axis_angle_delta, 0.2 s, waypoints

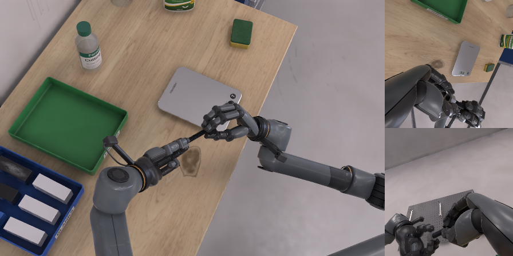R 490 180 254, -7 100 3, 48 1 88, 7, tips 17 37 123, 25 60 124, 6 61 124, -14 43 57. L 479 256 254, 23 -97 1, -25 -5 97, 16, tips 17 -30 124, 25 -63 125, 6 -63 125, -13 -40 66. Camera 88 456 1223, 39 -22 -89, -35 -93 8

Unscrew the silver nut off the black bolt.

right position: -0.1 0.0 0.1; rotation: 0.23 -0.97 -0.01 8.4; gripper: 0.1; thumb: 0.4 2.3 -1.0; index: -0.1 -1.4 -0.6; middle: -0.1 -1.0 -0.4; ring: 0.0 0.0 0.0
left position: -0.1 -0.1 0.0; rotation: -0.27 0.96 -0.04 6.7; gripper: 0.0; thumb: 0.3 -2.5 -1.0; index: -0.1 1.4 -0.5; middle: 0.0 1.4 -0.6; ring: 0.0 0.0 -0.2
